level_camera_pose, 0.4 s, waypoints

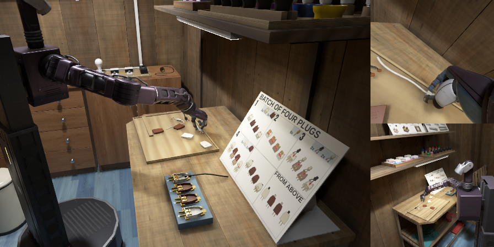R 54 560 1152, -2 99 11, 97 -1 23, 5, tips 13 27 104, 13 52 106, 5 37 62, -8 34 55, -18 33 50. Base. Camera 587, -1 42 91, 100 2 0
R513640538498599511597499523005t500500500i500500500m500500500r500500500l500500500 B500500500

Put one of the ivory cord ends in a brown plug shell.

R512642538499599511597499523006t500499500i500501500m500500499
